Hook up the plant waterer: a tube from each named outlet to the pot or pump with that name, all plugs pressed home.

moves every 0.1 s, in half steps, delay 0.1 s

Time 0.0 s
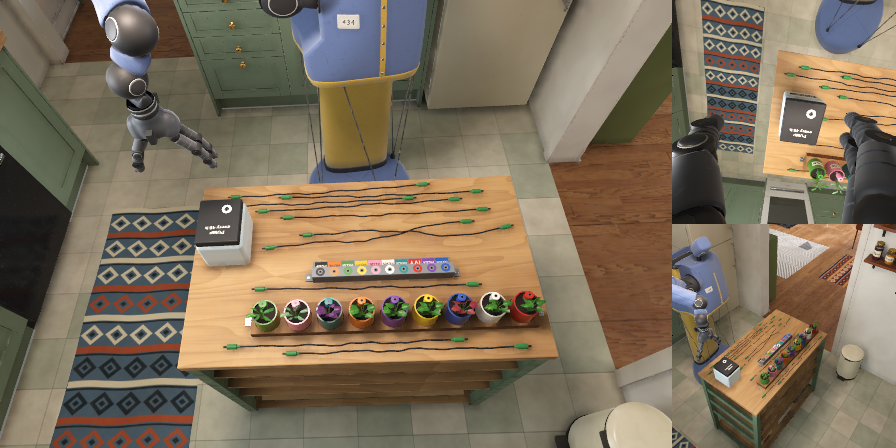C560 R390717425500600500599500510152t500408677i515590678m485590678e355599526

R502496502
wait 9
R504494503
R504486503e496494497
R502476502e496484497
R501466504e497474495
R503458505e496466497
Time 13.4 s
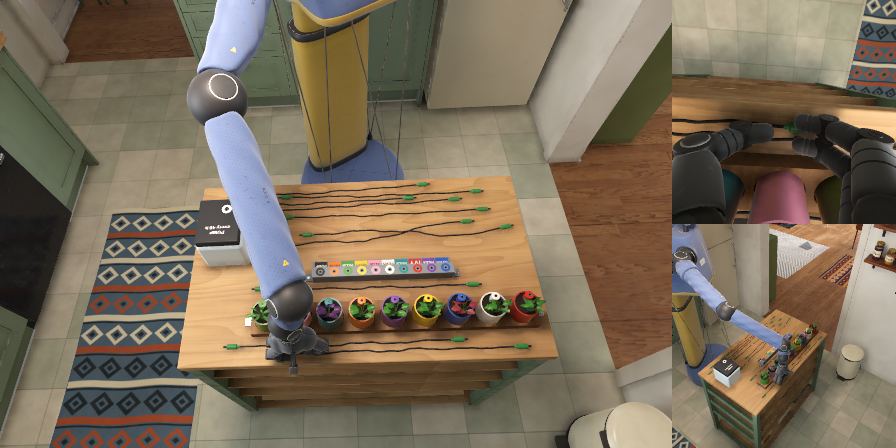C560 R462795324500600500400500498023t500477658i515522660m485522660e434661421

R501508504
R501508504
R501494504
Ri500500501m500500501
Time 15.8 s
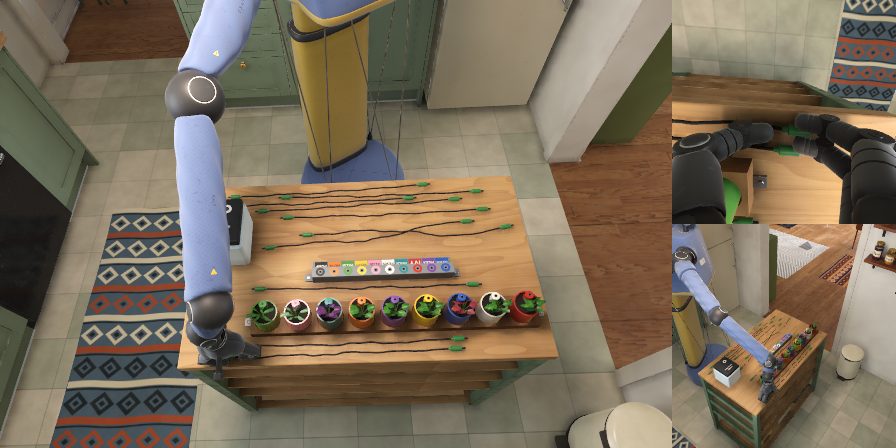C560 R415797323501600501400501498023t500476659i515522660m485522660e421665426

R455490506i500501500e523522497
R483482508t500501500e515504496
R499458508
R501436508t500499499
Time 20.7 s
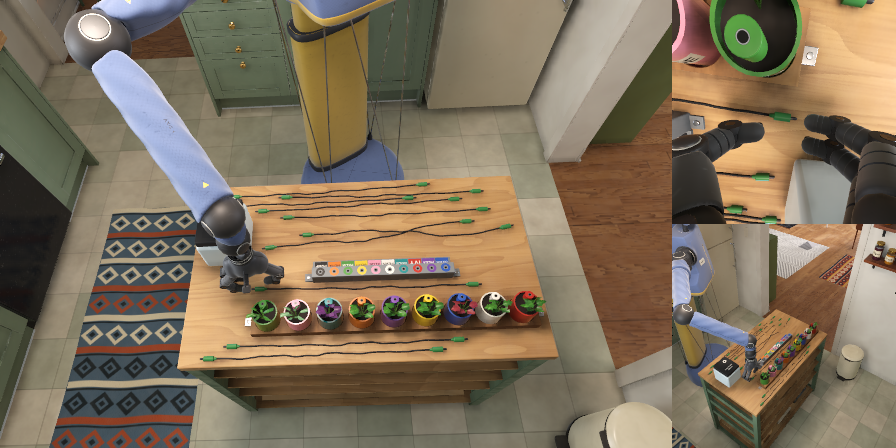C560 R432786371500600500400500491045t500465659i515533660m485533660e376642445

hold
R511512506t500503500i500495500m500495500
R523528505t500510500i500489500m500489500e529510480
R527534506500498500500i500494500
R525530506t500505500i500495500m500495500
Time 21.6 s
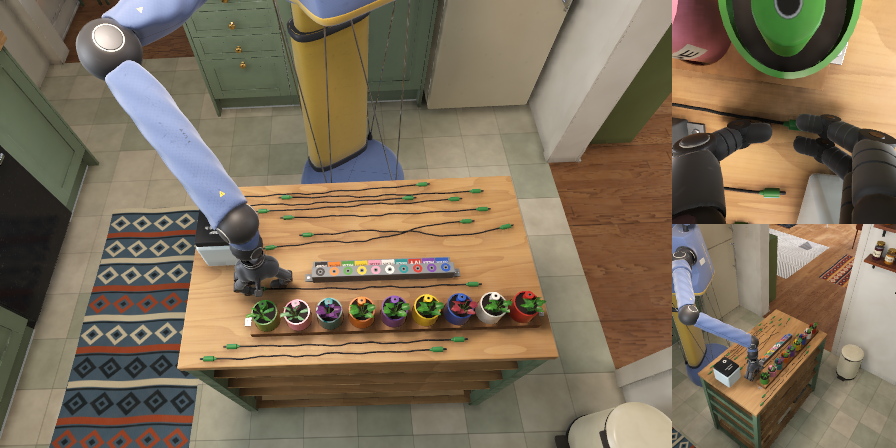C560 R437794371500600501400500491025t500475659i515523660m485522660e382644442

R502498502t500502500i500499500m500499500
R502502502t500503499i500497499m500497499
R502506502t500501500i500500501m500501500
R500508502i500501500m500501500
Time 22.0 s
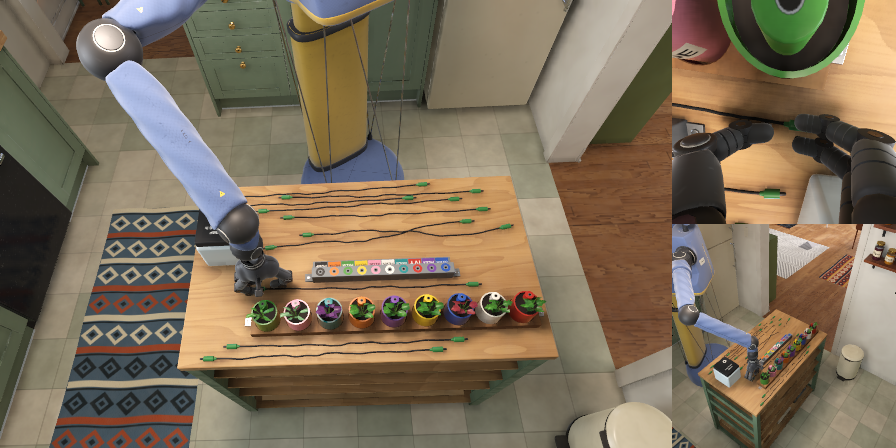C560 R437795371500600501400500490021t500477658i515521660m485521660e382645441

R499508504
R501506504i500501500
R502506502
R502496502
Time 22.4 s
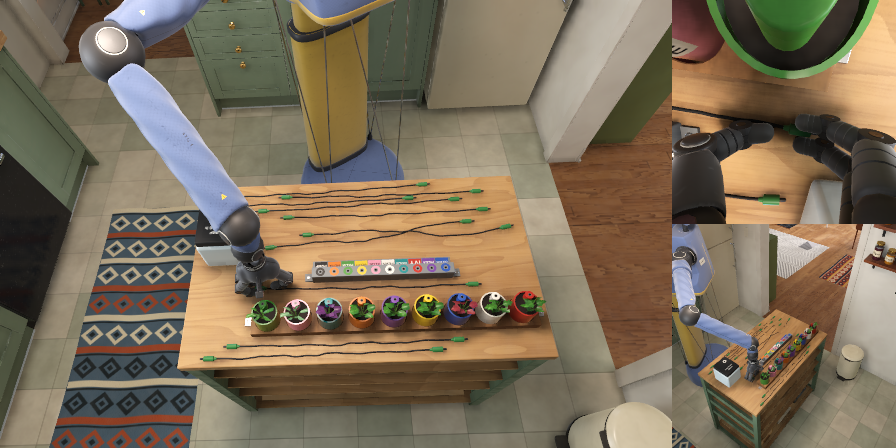C560 R437797371500600500400500490022t500477658i515522660m485522659e383646441

hold
hold
hold
Rt500500501
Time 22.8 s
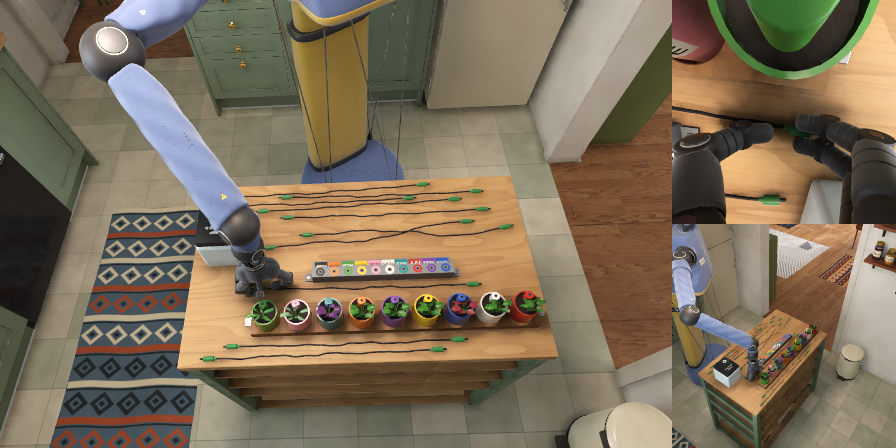C560 R437797371500600500400500490023t500477658i515522660m485522660e383646441

R499496504
Rm500501501
R500498514t500499501
R502500531498500500500
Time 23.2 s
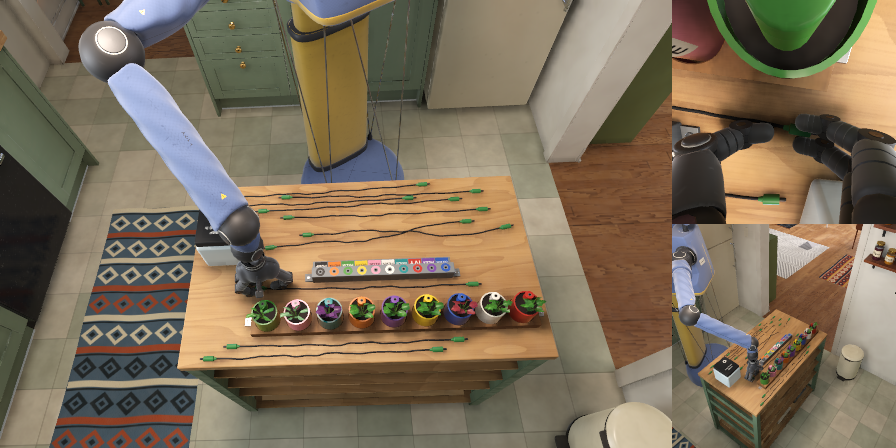C560 R437797372500600500400500490023t500477659i515522660m485522660e382646441

R501500538498504500500
R501500538500508500500
R499500534500510500500
R499500532500512500500
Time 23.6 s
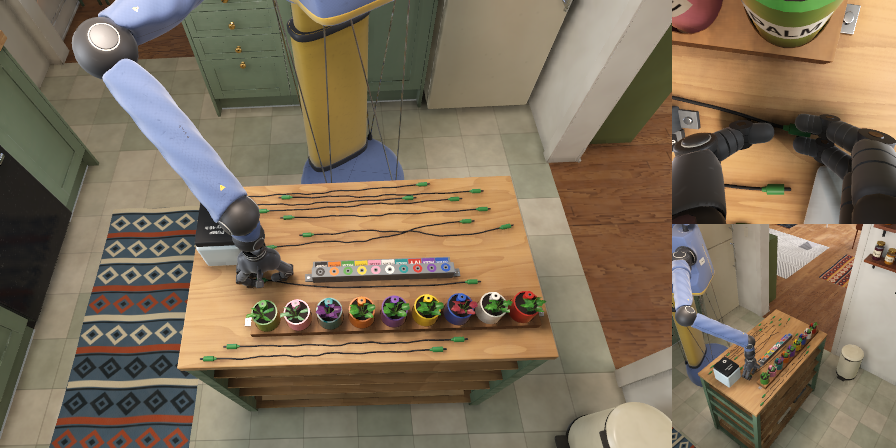C560 R437797379500600499400500495023t500477659i515522660m485522660e378646445

R501494524i500500501
R500486512
R501464504500502500500m500499500
R502440502
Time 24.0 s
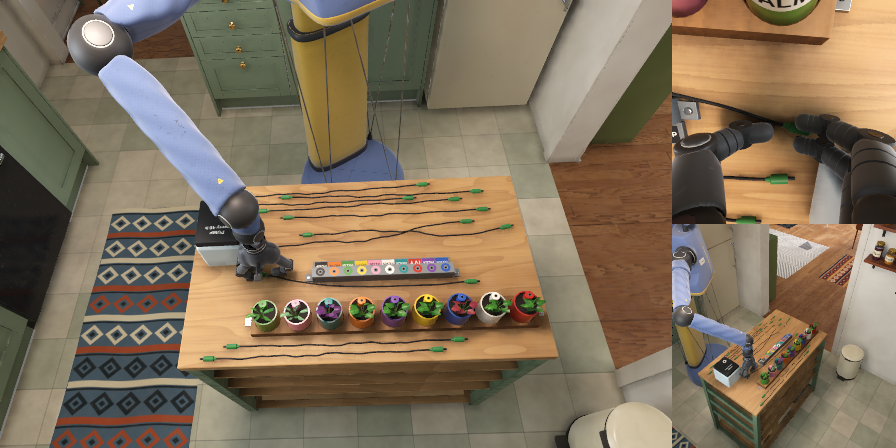C560 R437792382500600499400500499023t500476659i515522661m485522660e375645447

R501448504t500500499
R501476504
hold
hold
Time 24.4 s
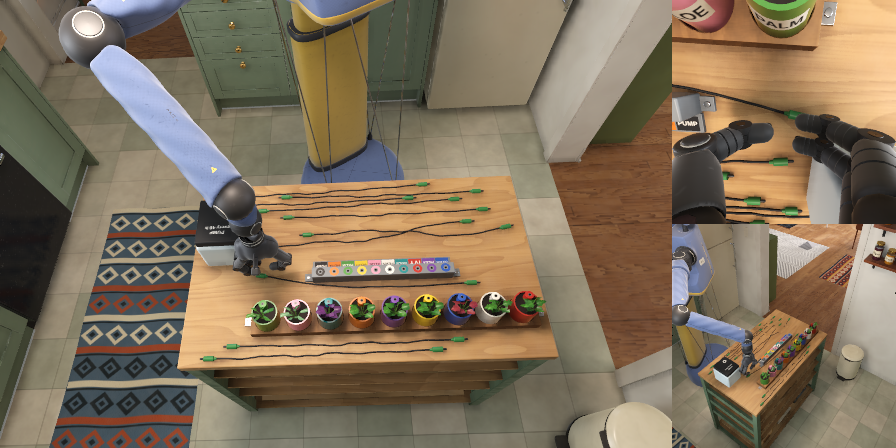C560 R437787382500600499400500499023t500476658i515522661m485522660e373643448

R500498502m500501500
hold
hold
R499494504
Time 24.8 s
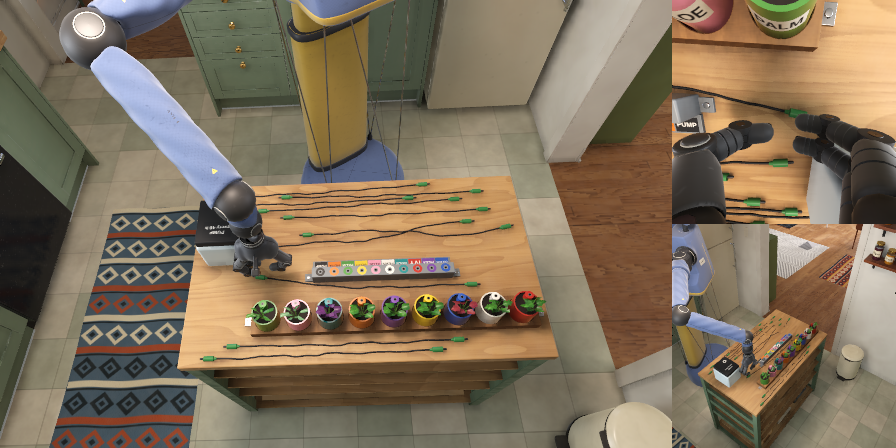C560 R437787382500600499400500499023t500476658i515522661m485522660e373643448

hold
hold
R507476497504494501500
R517454492508488499500
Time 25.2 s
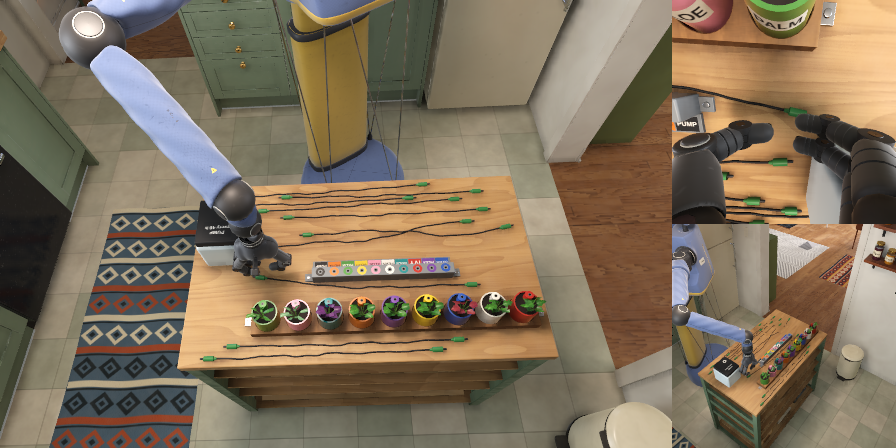C560 R437785382500600500400500498023t500476658i515522661m485522660e373642448

R544440488509486495500e530480474
R569436484509488493500
R591436483507490493500
R601440486505492493500
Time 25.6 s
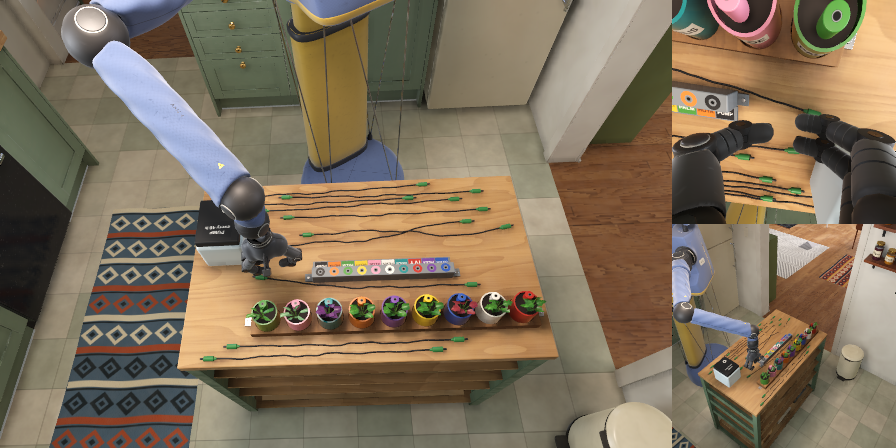C560 R451773378504600507401505489023t500476658i515522661m485522660e380638443

R607444487503492492500
R609450487501492494500
R611454489501492494500
R614456492501492494500e568486459
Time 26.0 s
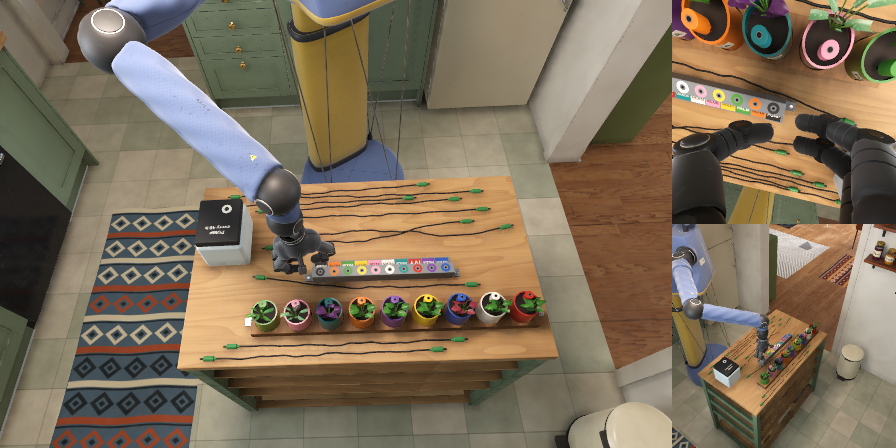C560 R475762375509599508402510483023t500476658i515522661m485522660e392635435

R616458492499492494500e572482462
R616460494499492496500
R614464494499492496500
R614466496499492496500
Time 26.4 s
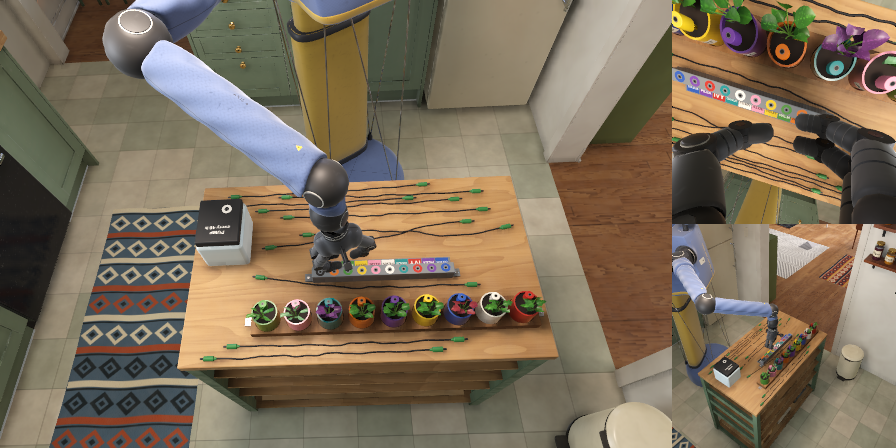C560 R501754372511599508404513477023t500476658i515522661m485522660e409632427

R615464498497492495500
R615464498496494497500
R617466498496494497500
R619468501496492497500e596490477
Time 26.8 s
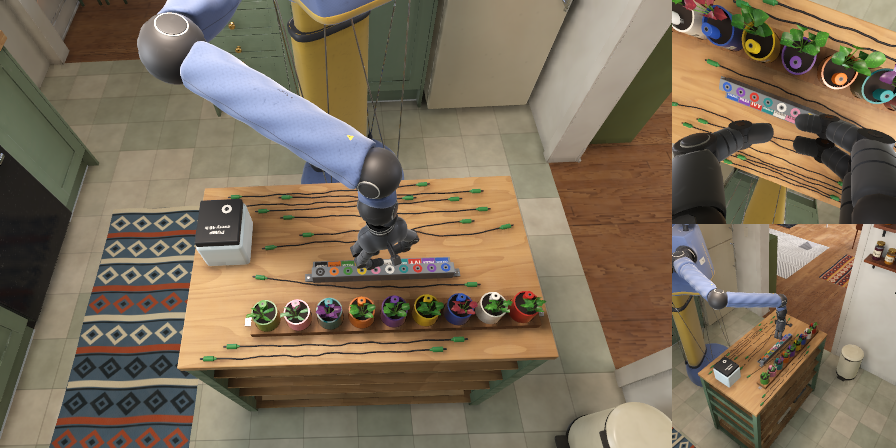C560 R527747371513599507405515471023t500476658i515522661m485522660e427630421

R615472502496494499500e596486481
R617472502494494499500
R619472503494494499500
R620474505494494501500
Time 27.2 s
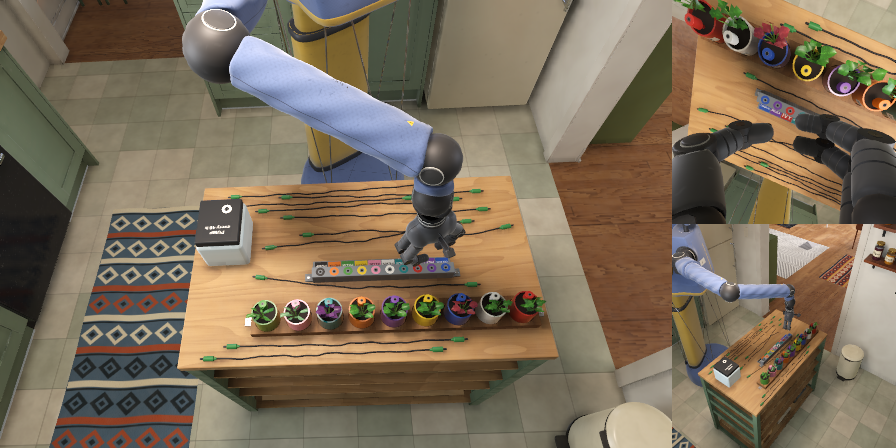C560 R553741371513599505407514466023t500476658i515522661m485522660e449627418

R618484507493494503500
R618490507493496505500
R612508508493496509500
R602528508492496513500
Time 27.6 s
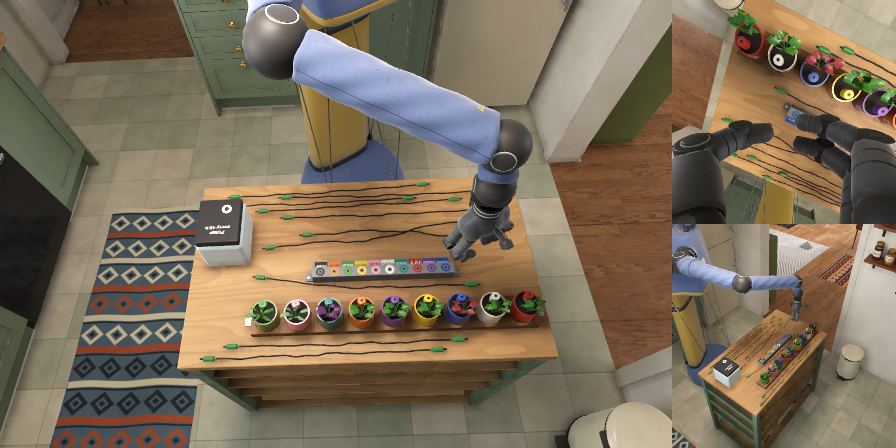C560 R578740371508600501408508462023t500476658i515522661m485522660e477626418

R568564508496498514500
R526596504498500512500
R500604502
R495588503
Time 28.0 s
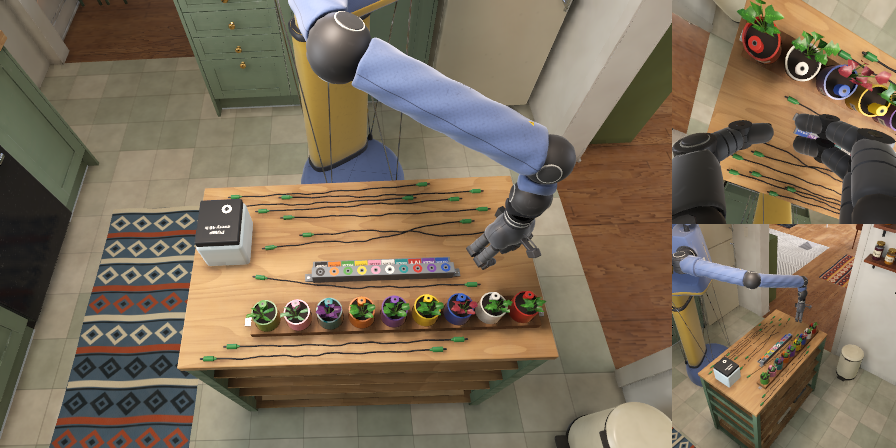C560 R587759372500600501408500461023t500476658i515522661m485522660e496637421

R495562503
R499540504498500500500
R501520504
R501504504
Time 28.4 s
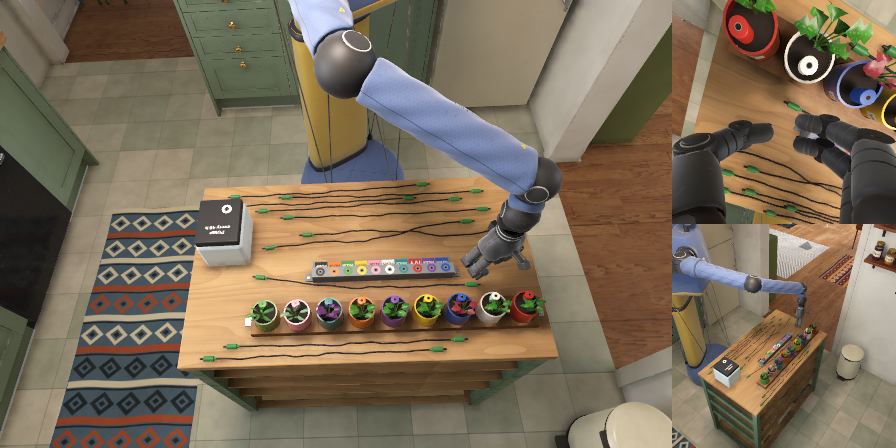C560 R587770372500600500408500461023t500476658i515522661m485522660e498643422

hold
hold
hold
hold
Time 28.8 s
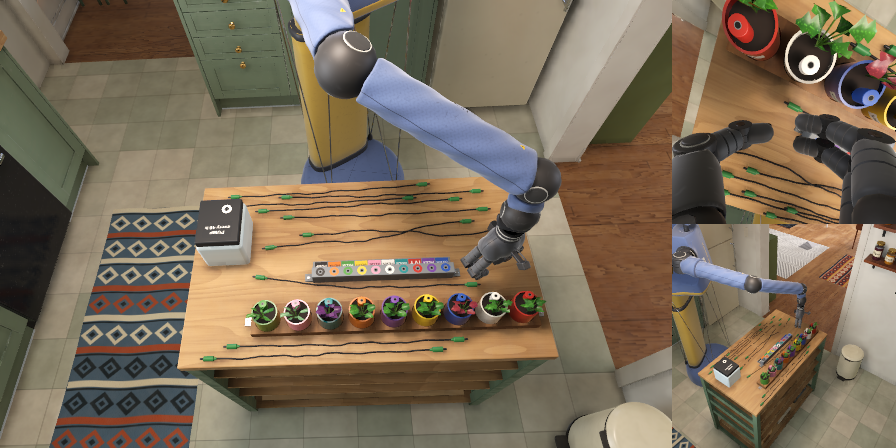C560 R587770372500600500408500461023t500476658i515522661m485522660e498643422

R500528502
R500558502
R499570504500498500500
R500568502
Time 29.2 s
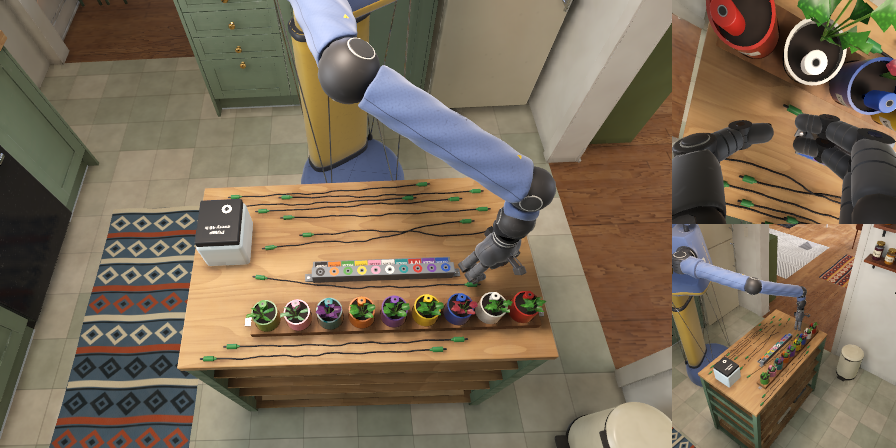C560 R587780371500600500408500460023t500476658i515522661m485522660e501650423

R499568504
R499560504
R499536504
R499510504
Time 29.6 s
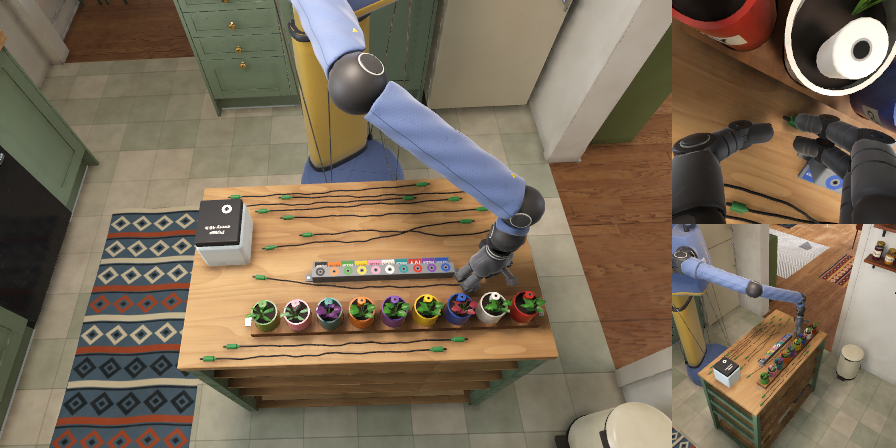C560 R587793371500600500408500460023t500476658i515522661m485522660e504658425

hold
hold
hold
R502502502
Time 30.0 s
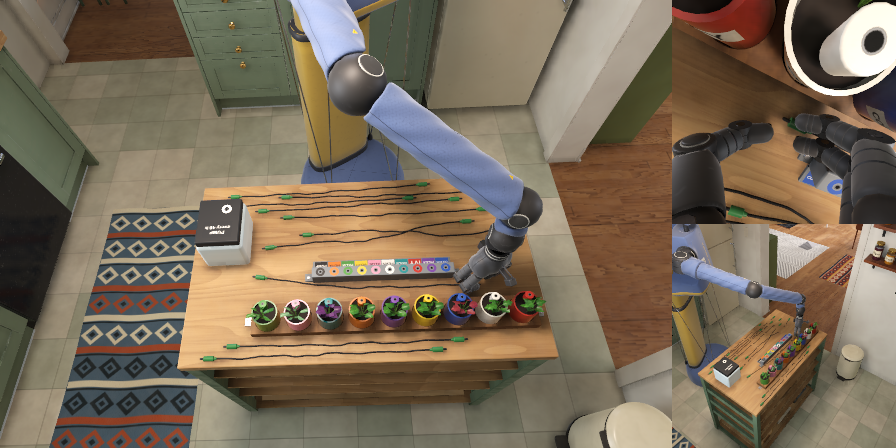C560 R587793372500600500408500460023t500476658i515522661m485522660e503658425

R502506502
R499508504
R499506504
R499508504
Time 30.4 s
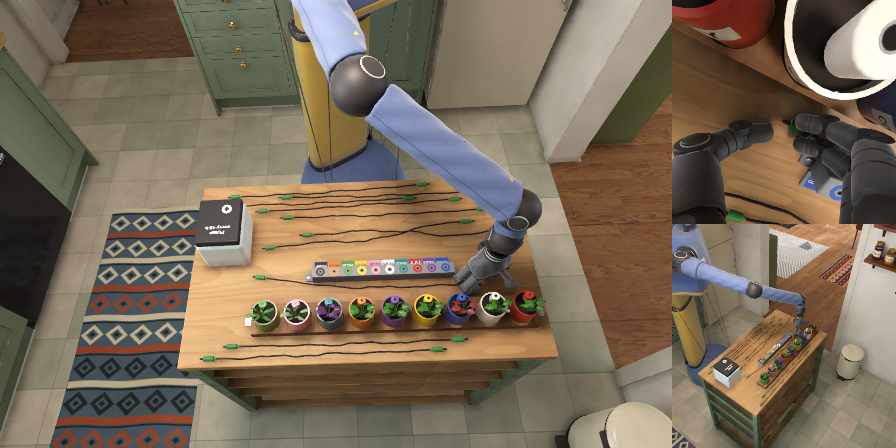C560 R587796371500600500408500460023t500476658i515522661m485522660e504660425

R501508504i500500499
R501508504
R499496504
hold
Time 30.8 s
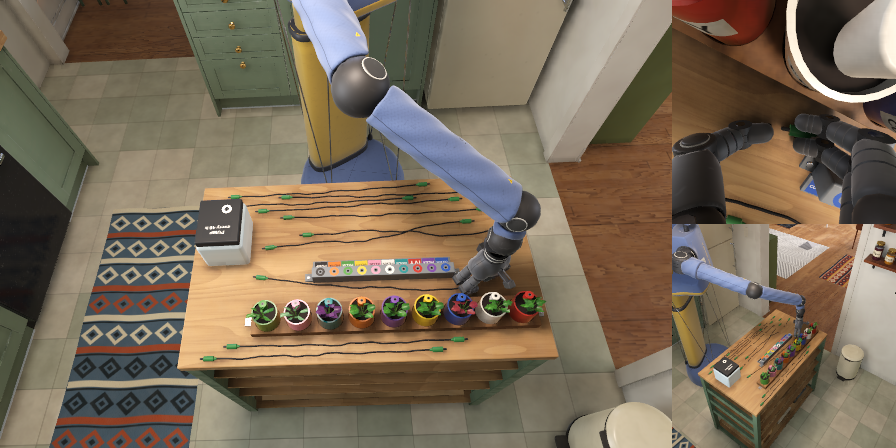C560 R587797372500600500408500460023t500476658i515522659m485522660e505661426

hold
hold
Ri500501501
hold
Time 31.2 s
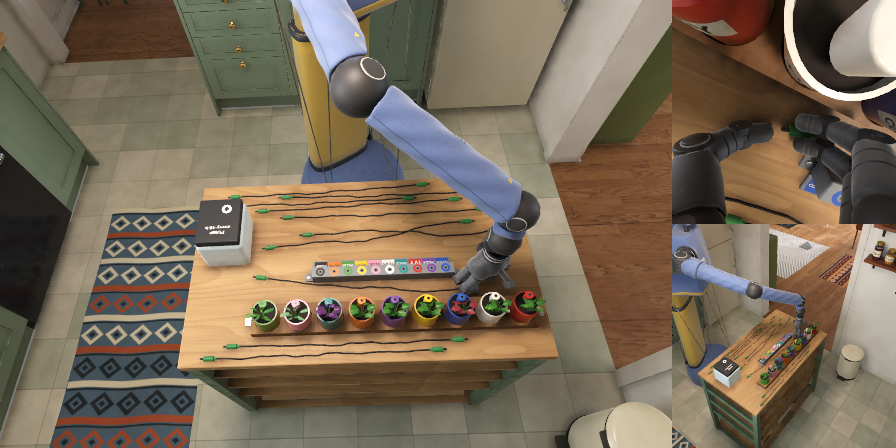C560 R587797372500600500408500460023t500476658i515522660m485522660e504660425

R503496507m500499500
R508500515
R515502524500498502500
R516502531
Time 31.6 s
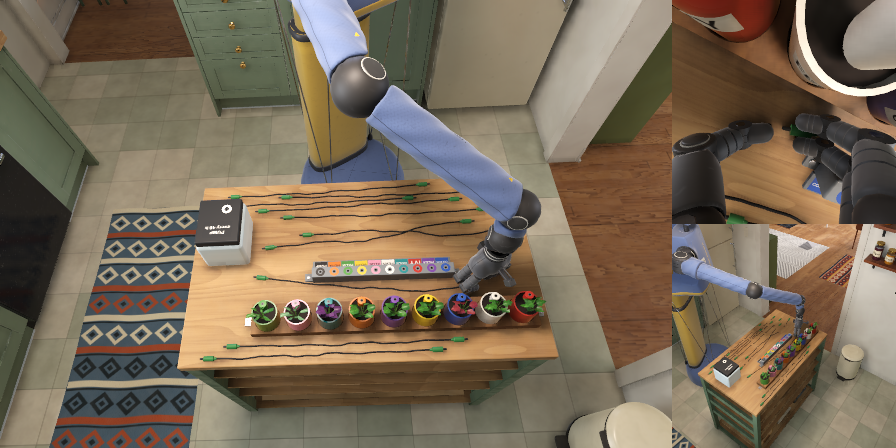C560 R589797375500600500409500459023t500476658i515523660m485522660e506661426

R516500531500504500500
R512498526500518500500
R513496524500530500500i500499500m500501500
R515496524500534500500
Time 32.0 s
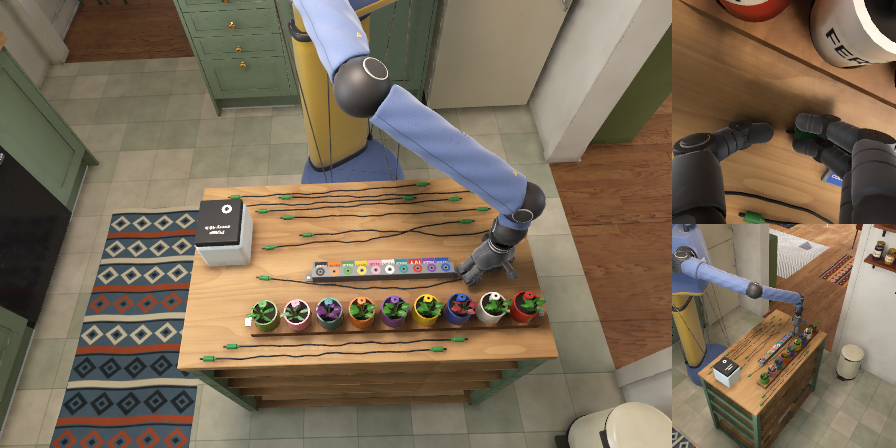C560 R592797380500600500403500474023t500476658i515522660m485522660e506662426

R513498524500536500500
R515498524500538500500
R513496522500534500500
R508490515500518500500
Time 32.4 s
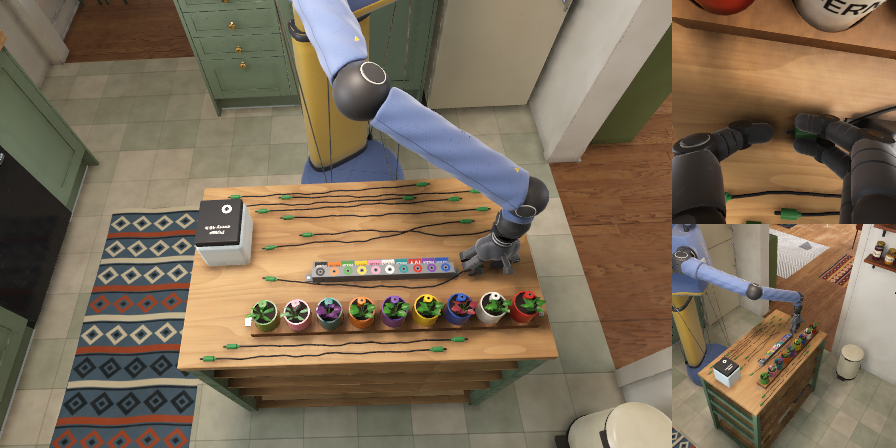C560 R595797384500600500400500498023t500476658i515522660m485523660e506665427

R501478506m500499500
R502452502i500501500
R502438502
R499458504
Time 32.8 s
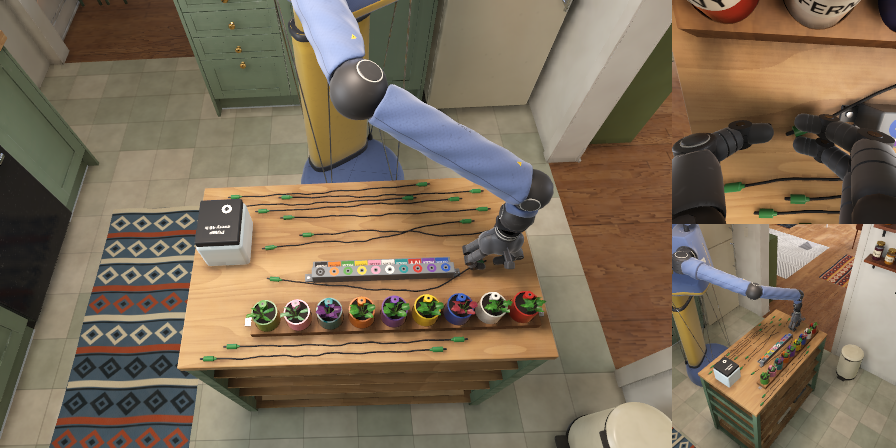C560 R595789384500600500400500500023t500476658i515522660m485522660e503660425

R499486504
hold
R502498502
hold
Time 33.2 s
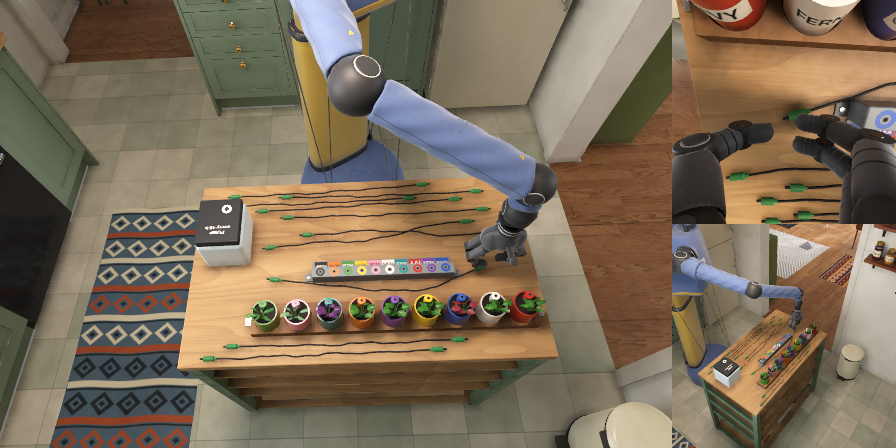C560 R595787384500600500400500500023t500476658i515522660m485522660e503659425

hold
R500482502498504500500
R502462502498508500500
R506440503498522498500
